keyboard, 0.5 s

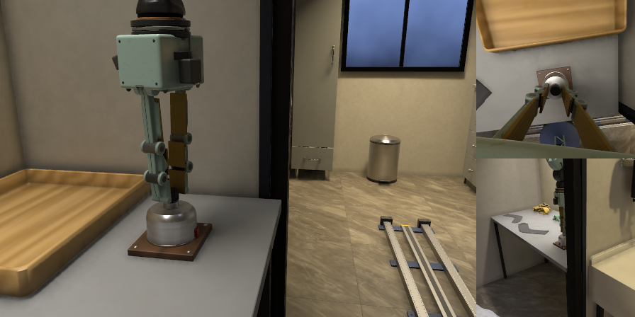R -117 220 650, 0 100 0, 45 0 89, 38. Base. Camera 1108, 0 26 96, 100 1 0

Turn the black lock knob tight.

> x21
